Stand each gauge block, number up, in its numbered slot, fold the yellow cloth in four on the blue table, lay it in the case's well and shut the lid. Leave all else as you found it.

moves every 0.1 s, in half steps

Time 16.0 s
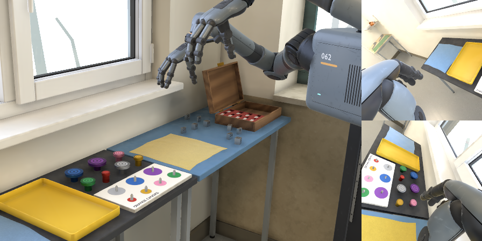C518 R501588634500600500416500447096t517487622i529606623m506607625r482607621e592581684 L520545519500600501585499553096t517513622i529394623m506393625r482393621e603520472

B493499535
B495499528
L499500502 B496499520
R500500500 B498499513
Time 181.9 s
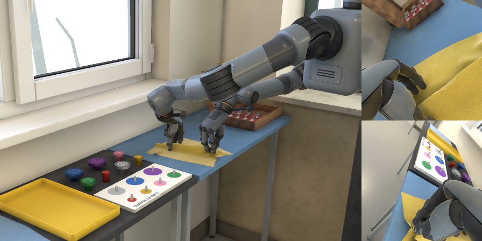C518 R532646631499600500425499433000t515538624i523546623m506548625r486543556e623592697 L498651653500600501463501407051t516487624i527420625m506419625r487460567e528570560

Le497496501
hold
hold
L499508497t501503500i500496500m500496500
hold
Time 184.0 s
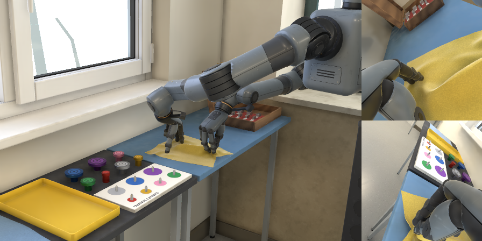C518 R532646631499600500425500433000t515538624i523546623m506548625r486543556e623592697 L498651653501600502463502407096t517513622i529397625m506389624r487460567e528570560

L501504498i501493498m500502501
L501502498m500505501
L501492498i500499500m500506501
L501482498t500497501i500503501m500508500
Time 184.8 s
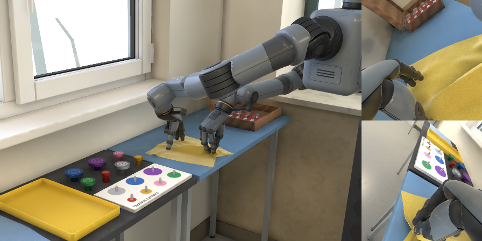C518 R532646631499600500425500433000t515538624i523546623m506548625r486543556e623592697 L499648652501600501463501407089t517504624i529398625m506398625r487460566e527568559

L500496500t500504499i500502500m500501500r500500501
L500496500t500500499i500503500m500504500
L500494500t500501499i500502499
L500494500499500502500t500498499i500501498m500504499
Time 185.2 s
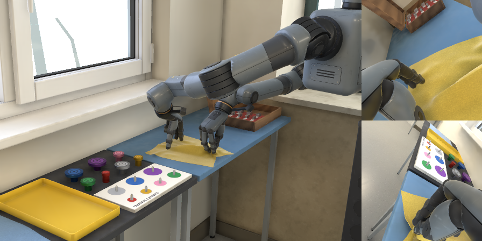C518 R532646631499600500425500433000t515538624i523546623m506548625r486543556e623592697 L498647652501600501463501407084t517504624i528406627m506402625r487460567e527568559

L500496500t500496500i500503498m500504500
L502496501t500495500i500504498m500505500
L502496501t500495500i500501499m500505500
L500496500t500495500i500503500m500505500
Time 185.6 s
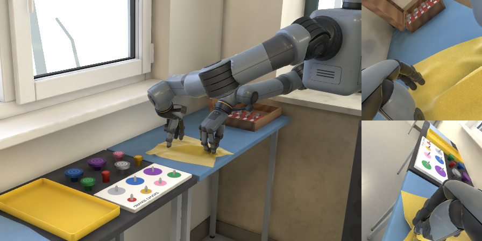C518 R532646631499600500425500433000t515538624i523546623m506548625r486543556e623592697 L498646652500600501463501407074t517499624i528409625m506408625r487460567e527567558

L500496500t500496500i500504500m500505500
L500494500t500496500i500504500m500505500
L500494500t500496500i500504500m500505500
L500496500t500496500i500504500m500505500
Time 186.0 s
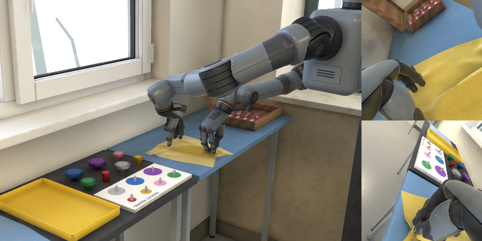C518 R532646631499600500425500433000t515538624i523546623m506548625r486543556e623592697 L498645652500600501463501407065t517495624i527413625m506413625r487460567e527567558

L500496500t500496500i500504500m500505500
L500496500t500496500i500504500m500505500
Lt500496500i500505500
Lt500496500
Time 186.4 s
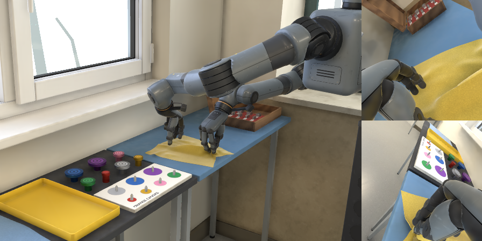C518 R532646631499600500425500433000t515538624i523546623m506548625r486543556e623592697 L498645652500600501463501407054t517489624i527418625m506420625r487460567e527567558

Lt500494500i500503500m500504500r500500499
Lt500486498i500506499m500507498r500500497
L500502500t500499500i500501500m500501500r500500501
L500518500i500499500m500497500r500500501
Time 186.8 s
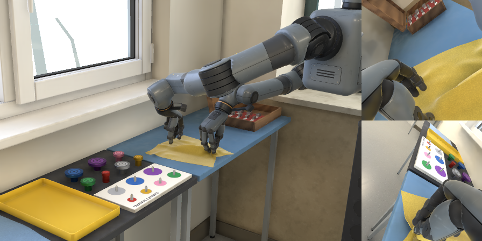C518 R532646631499600500425500433000t515538624i523546623m506548625r486543556e623592697 L498645652500600501463501407039t517480623i526424624m506425624r487460565e527567558

L502534501m500496501
L502534501
L501526498
L501514498
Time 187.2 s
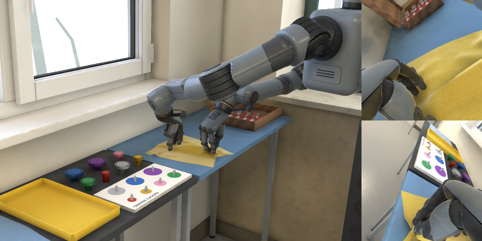C518 R532646631499600500425500433000t515538624i523546623m506548625r486543556e623592697 L498651653500600501463501407048t517486624i526421625m506421625r487460567e528570560

Lt499500500
hold
hold
Li500499500
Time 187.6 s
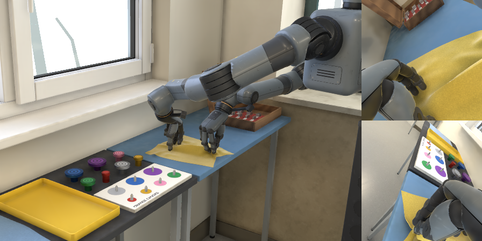C518 R532646631499600500425500433000t515538624i523546623m506548625r486543556e623592697 L498651653500600501463501407048t517486624i526422625m506421625r487460567e528570560

hold
L501510498497500501500
hold
hold
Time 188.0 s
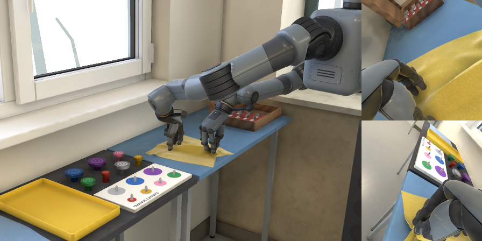C518 R532646631499600500425499433000t515538624i523546623m506548625r486543556e623592697 L498651653500600500463500407048t517486624i526422624m506421624r487460567e528570560

L499510497
hold
hold
R496482502 L499510497500500500500i500498501
R492468504 Lt500497500i500502501m500503500
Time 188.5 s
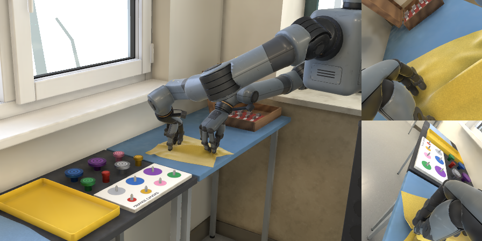C518 R532644631499600500425499433000t515538624i523546623m506548625r486543556e623591697 L498651653500600501463500407048t517486624i526421624m506421624r487460567e528570560

R493478503 Lt500495500i500505500m500505500
Lm500505500
Lt500495500i499505500m500505500
Li500505500m500505500
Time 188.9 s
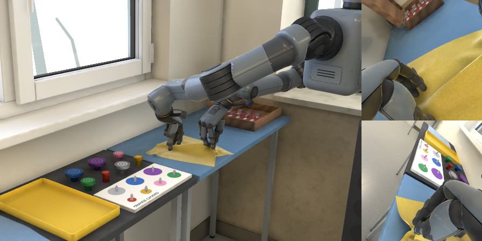C518 R531641632499600500425499433000t515538624i523546623m506548625r486543556e622591698 L498651653500600501464500407041t517484624i526425625m506427624r487460567e528570560

R497500501 L501512498t500495500m500505500
Lt500495500i500505500m500505500
Li500505500m500505500
Lt500494500i500505500m500505500
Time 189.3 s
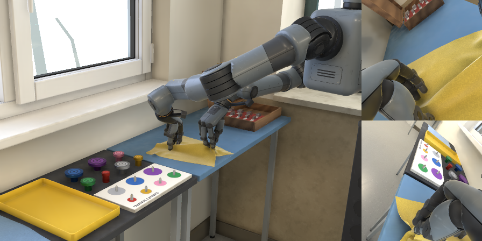C518 R531641631499600500425499433000t515538624i523546623m506548625r486543556e622590698 L498651653499600501464500407034t517481624i526430625m506433624r487460567e528570560

Lt500494500i500505500m500505500
Lt500493500i500505500m500505500
Lt500492499i500505500m500505500
Lt500491499i500505500m500505500
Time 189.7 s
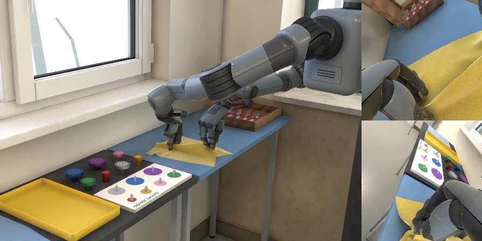C518 R531641631499600500426499433000t515538624i523546623m506548625r486543556e622590698 L498650652499600500464500407025t516479624i525435625m506439625r487460567e528570560

Li500505500m500505500
Lt501493500i500505500m500505500
Li500505500m500505500
Lt501494500i500505500m500505500
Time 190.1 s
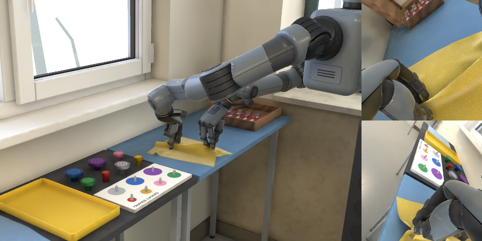C518 R531641631499600500425499433000t515538624i523546623m506548625r486543556e622590698 L498650653499600500464500407012t516472624i525441625m506445625r487460567e528570560

Lt500493500i500505500m500505500
L503512499t500492500i500505500m500505500
Lt500491499i499505500m500505500
Lt501490499i499506500
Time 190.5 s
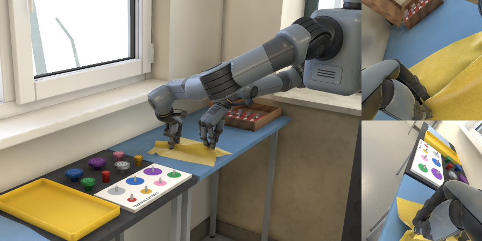C518 R531641631499600500426499433000t515538624i523546623m506548625r486543556e622590698 L498650652499600500464499407004t516469625i524447625m506451625r487460567e528570560

Lt501489499i500505499
Lt501490499
Lt501488498
Lt502485495i500504498m500504497
